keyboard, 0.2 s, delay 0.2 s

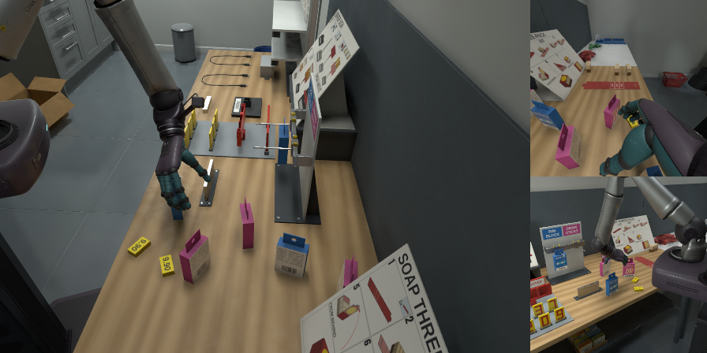R -145 552 614, 53 83 -20, -35 0 -94, 90, tips 15 -6 125, 21 99 125, 4 99 126, -12 99 122, -28 96 107. Camera 702, 2 63 77, 100 -4 0

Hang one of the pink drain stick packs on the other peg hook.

> a6 f3 s30 k1 e2 l1 x1
